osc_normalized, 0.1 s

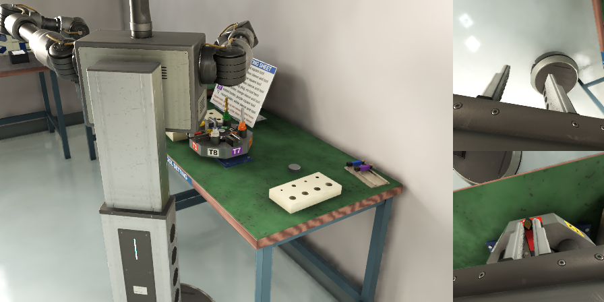R 397 -48 117, 0 0 -100, 76 65 0, 14. L 440 399 232, 0 0 -100, -3 -100 0, 58. Base. Camera -1268 -469 889, 88 14 -45, 16 -99 0

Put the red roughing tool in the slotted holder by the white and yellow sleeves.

[0.000, 0.000, 0.000, 0.000, 0.000, 0.000, 0.48, 0.000, 0.000, 0.000, 0.000, 0.000, 0.000, -0.06, 0.000, 0.000, 0.000]
